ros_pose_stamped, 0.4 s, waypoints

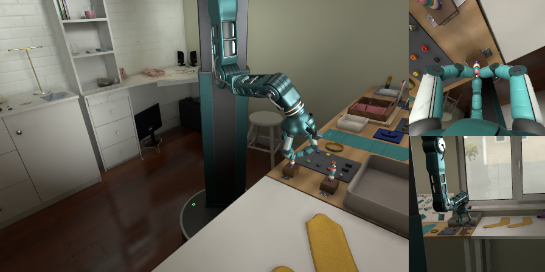R 333 221 70, 0 0 -100, -21 -98 0, 11, tips 0 -14 136, 12 7 136, -12 7 136. Base. Camera 1019 -12 501, -89 -7 -45, -6 100 -5
pose: {position: {x: 0.3334, y: 0.2213, z: 0.0702}, orientation: {x: 0.995, y: -0.103, z: 0.001, w: 0.001}}
gripper: {position: 0.0108}
thumb: {thumb_x: 0.0000, thumb_y: -0.0138, thumb_z: 0.1362}
index: {index_x: 0.0120, index_y: 0.0069, index_z: 0.1364}
middle: {middle_x: -0.0117, middle_y: 0.0068, middle_z: 0.1364}
base: {forward: 0.0000, left: 0.0000, turn_left: 0.000}

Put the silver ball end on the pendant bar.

pose: {position: {x: 0.3335, y: 0.2214, z: 0.0700}, orientation: {x: 0.995, y: -0.103, z: 0.001, w: 0.001}}
gripper: {position: 0.0173}
thumb: {thumb_x: 0.0000, thumb_y: -0.0170, thumb_z: 0.1363}
index: {index_x: 0.0141, index_y: 0.0082, index_z: 0.1365}
middle: {middle_x: -0.0138, middle_y: 0.0080, middle_z: 0.1364}
base: {forward: 0.0001, left: 0.0000, turn_left: 0.000}
